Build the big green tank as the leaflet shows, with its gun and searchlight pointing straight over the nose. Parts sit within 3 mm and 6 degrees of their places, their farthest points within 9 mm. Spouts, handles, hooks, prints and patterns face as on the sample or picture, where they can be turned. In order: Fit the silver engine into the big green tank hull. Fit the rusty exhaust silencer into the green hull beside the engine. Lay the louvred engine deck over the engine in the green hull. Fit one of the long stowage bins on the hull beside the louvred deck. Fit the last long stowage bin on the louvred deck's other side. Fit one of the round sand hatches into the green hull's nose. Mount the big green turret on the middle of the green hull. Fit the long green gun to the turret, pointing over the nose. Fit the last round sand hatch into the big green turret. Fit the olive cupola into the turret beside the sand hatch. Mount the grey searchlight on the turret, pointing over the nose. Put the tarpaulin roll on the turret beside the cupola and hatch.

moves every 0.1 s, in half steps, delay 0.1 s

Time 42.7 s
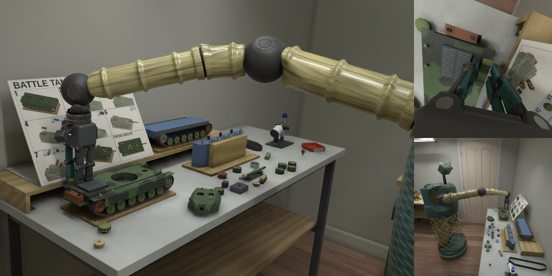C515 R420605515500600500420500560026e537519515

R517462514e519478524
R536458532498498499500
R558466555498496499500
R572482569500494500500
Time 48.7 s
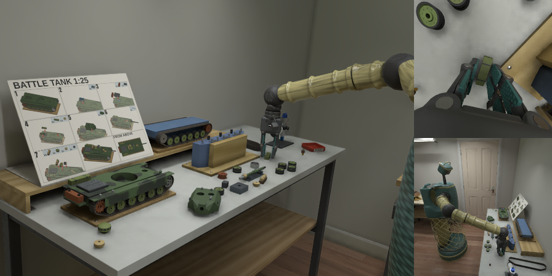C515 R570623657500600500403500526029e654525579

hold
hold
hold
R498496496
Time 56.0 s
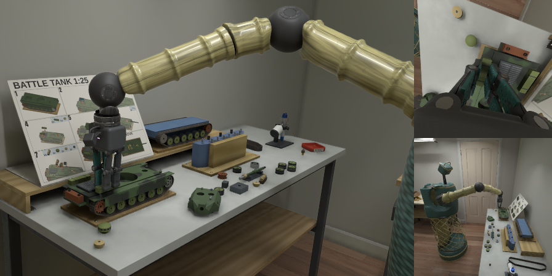C515 R442602498500600500420500560017e551501526

R500506497
R500506500
R500508500
R500510500
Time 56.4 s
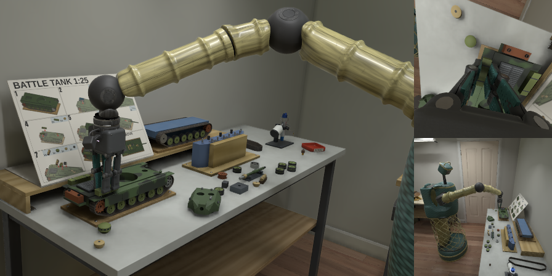C515 R442603497500600500420500560017e551501526

R500514500
R500514500500500500500
hold
hold
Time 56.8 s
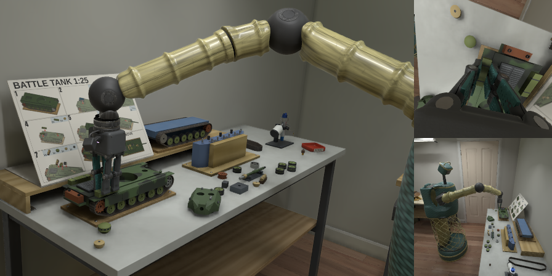C515 R442604497500600500420500560017e551501526

R500516500e498514506
R500520500
hold
R500516500
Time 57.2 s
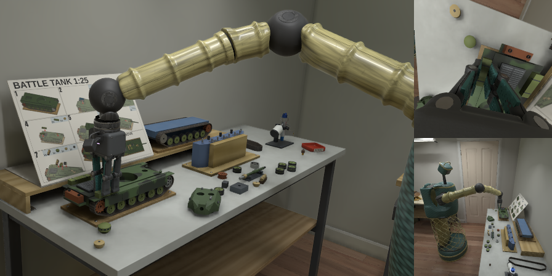C515 R442605497500600500420500560017e551503527

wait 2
R500508500
R500502500500500500510
R500502500500500500509
hold
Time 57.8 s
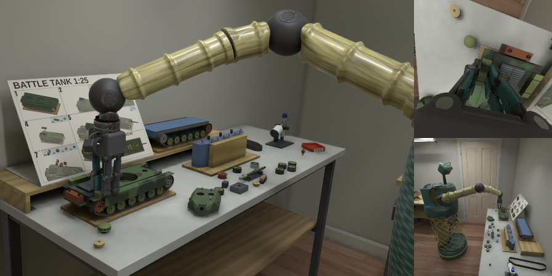C515 R442605497500600500420500560027e551502527

hold
R500496500
R500486500
R501474496
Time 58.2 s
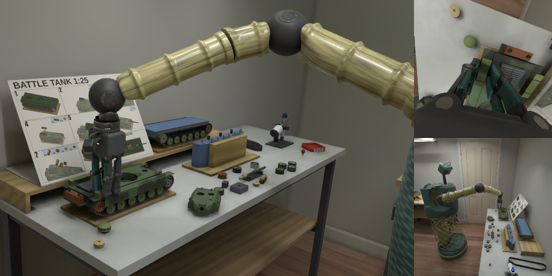C515 R442604497500600500420500560027e551502527

R504464473500498500500
R509464445500498500505
R510482418500496500500e490478474
R513506399501496498507e481490466
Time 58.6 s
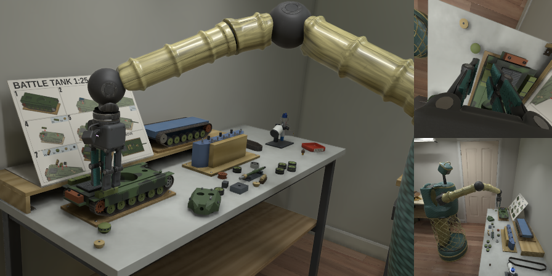C515 R444598487499600500419500558031e551496523

R514530398501496498500
R513544402500494500500
R512556419
R508562442
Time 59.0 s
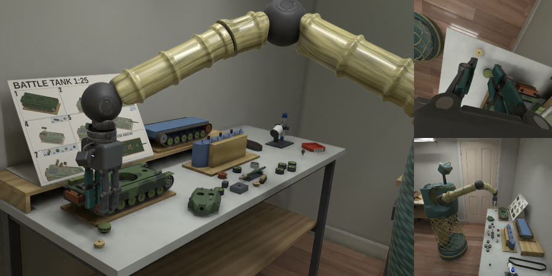C515 R447606466500600501417500556035e545497514

R504552470e482528490
R500536490
R500516500
R502504501500498500500
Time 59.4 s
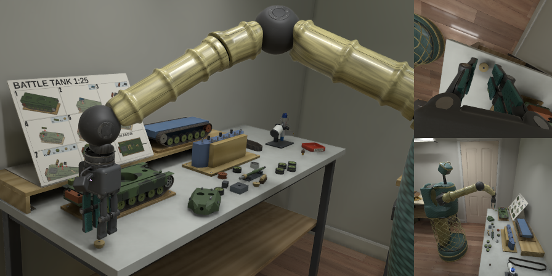C515 R447615462500600500417500556035e542501513

hold
hold
R499510502
R497518503
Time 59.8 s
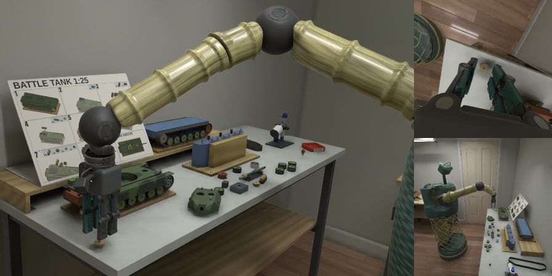C515 R447615463500600500416500555035e542502513

R497524503
R499524502
R500522500
R500518500
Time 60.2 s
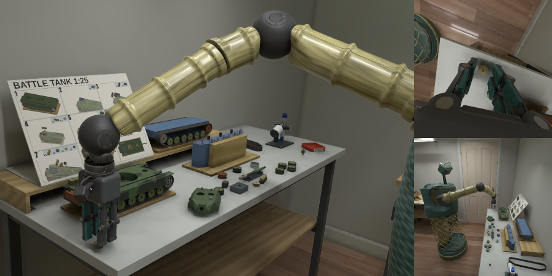C515 R447621463500600500416500555035e540504512

R500512500
hold
hold
hold
R500500500500500500483
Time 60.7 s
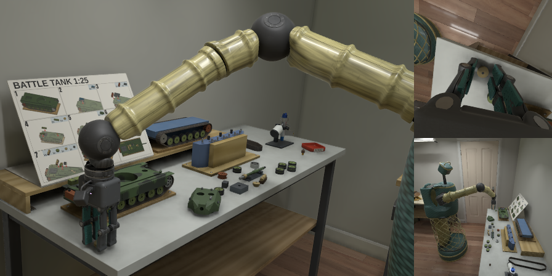C515 R447622463500600500417500555035e540505512

hold
hold
hold
hold
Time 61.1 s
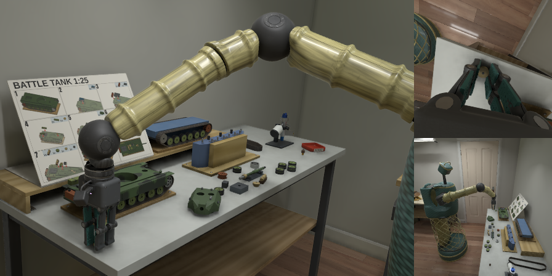C515 R447622463500600500416500555021e540505512

hold
R501486498
R502470501500502500500
R502446510500506500500e518474512
R504430524500514500500e526464519
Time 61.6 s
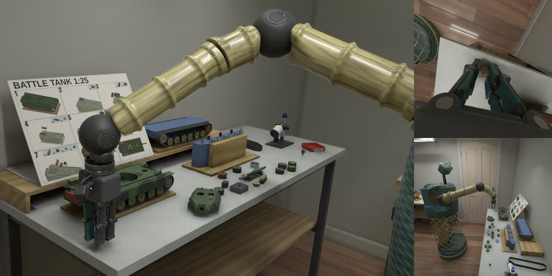C515 R447616464500600500418500557021e542502513

R507428542498526499500
R510436557498534499500
R511452566500538500500
R511464569500538500500e533474527
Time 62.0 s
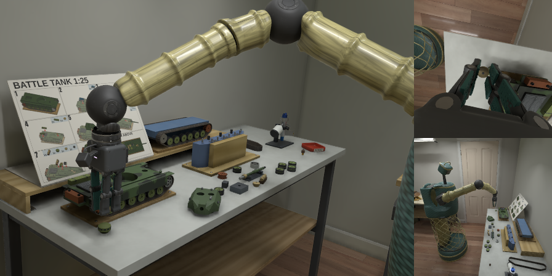C515 R449602475500600500433500574021e549492518

R511476566500538500500e530482527
R510482567500538500500e527484524
R511488566500538500500e522486521
R511494566501538498500e522492521
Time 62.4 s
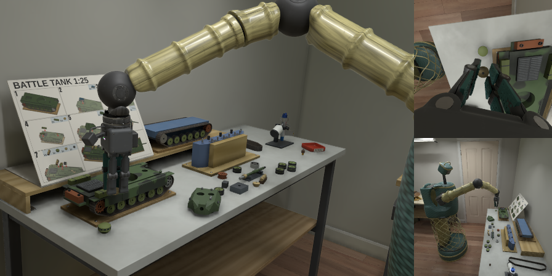C515 R451599488500600499454500589021e554490522

R511496566501538498500
R510496567500540500500
R511496566502540501500
R512498564502538501500
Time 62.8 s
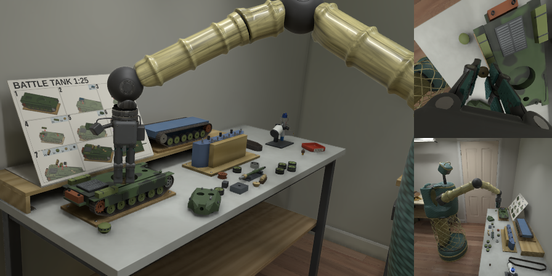C515 R453598505500600500485500599021e560487527

R512498564500538500500e520496519
R510496567500538500500e519500521
R510496567500538500500
R511496566500538500500
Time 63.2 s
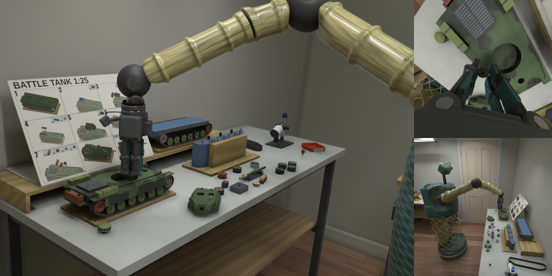C515 R456597519500600500514500599021e564486531

R512496564500538500500
R511498566503538500500
R510498567503538500500e513502513
R509500564500538500500
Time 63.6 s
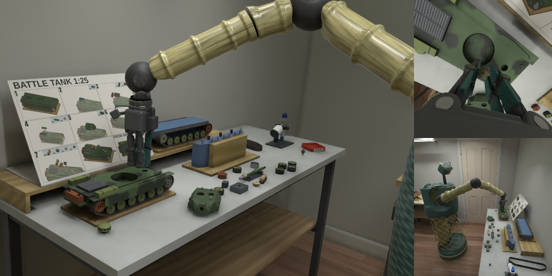C515 R458597533500600500542500591021e567486534

R510510560500534500500
R509518549500528500500
R504524527502518501500
R500524510
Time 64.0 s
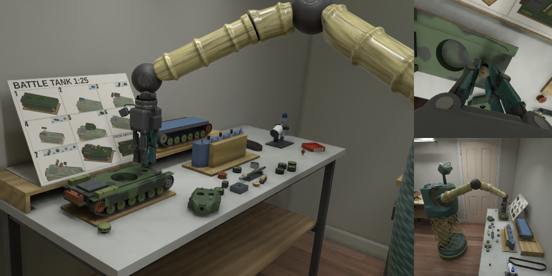C515 R460600544500600500559500581021e568488536

R500516500500500500500
hold
hold
hold
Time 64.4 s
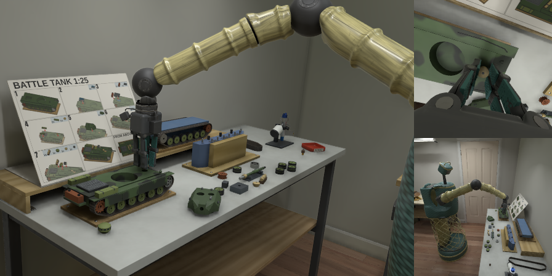C515 R460602544500600500560500580021e567489537

R503502497
R505506497
hold
R501502498
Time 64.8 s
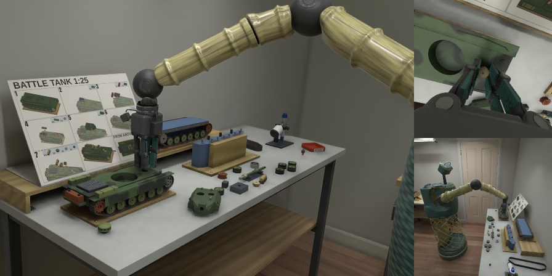C515 R460603544500600500560500580021e567489537

R500504500
R500506500
R500506500
R500506500
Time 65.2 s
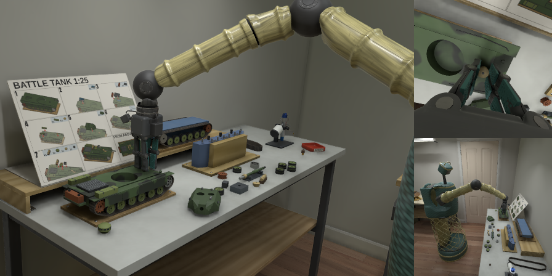C515 R460604544500600500560500580021e567490537

R501510498
R501514498
R500514500
hold
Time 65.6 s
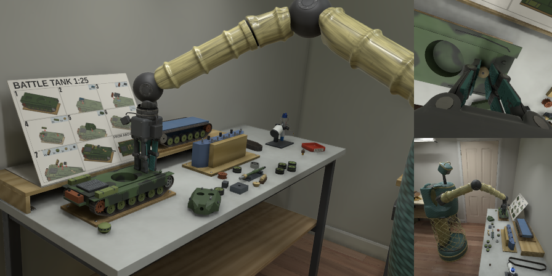C515 R460606544500600500560500580021e567490537

hold
R503510500
R503514500
hold
hold
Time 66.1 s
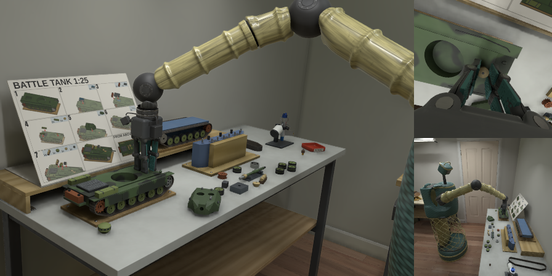C515 R460606544499600500560500580021e566490537

R500508500
R500502500498500499510e501506506
R500502500498500499509e500504503
R500500500e500504503
Re502502501
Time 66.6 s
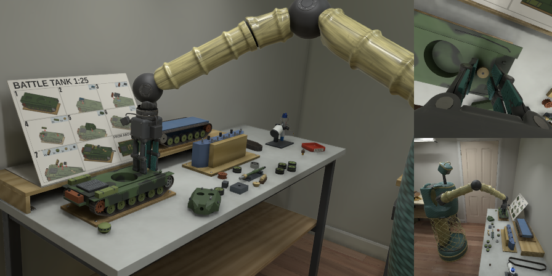C515 R460606544500600500560500580030e567491537

R501496498
R500486500
R501476498500502500506
R514466493500510500500
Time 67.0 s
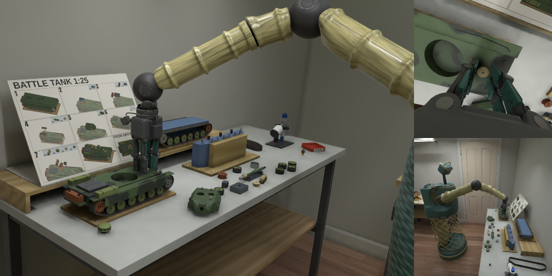C515 R460605544500600499560500580030e567490537

R531464487500520500516
R545474483500528500500e534452497
R555490480500534500510e534454497
R559502478500538500500e531456494
